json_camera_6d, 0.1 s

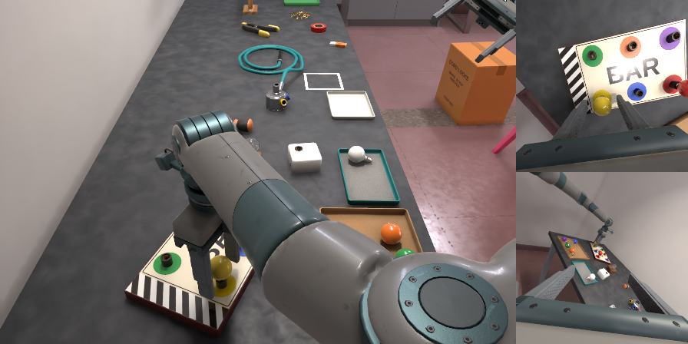R 464 -313 939, -76 58 -29, -64 -72 26, 128. L -63 164 668, 1 78 63, 47 -56 68, 70. Camera 603, -1 -78 -63
{"right": {"position": [0.464, -0.313, 0.939], "rotation": [0.062, -0.385, -0.921, -0.642, -0.722, 0.258], "gripper": 0.128}, "left": {"position": [-0.063, 0.164, 0.668], "rotation": [-0.884, -0.289, 0.368, 0.467, -0.560, 0.684], "gripper": 0.070}}

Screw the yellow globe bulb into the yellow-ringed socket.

{"right": {"position": [0.464, -0.313, 0.939], "rotation": [0.064, -0.384, -0.921, -0.641, -0.723, 0.257], "gripper": 0.128}, "left": {"position": [-0.062, 0.159, 0.665], "rotation": [-0.884, -0.290, 0.367, 0.467, -0.559, 0.685], "gripper": 0.070}}
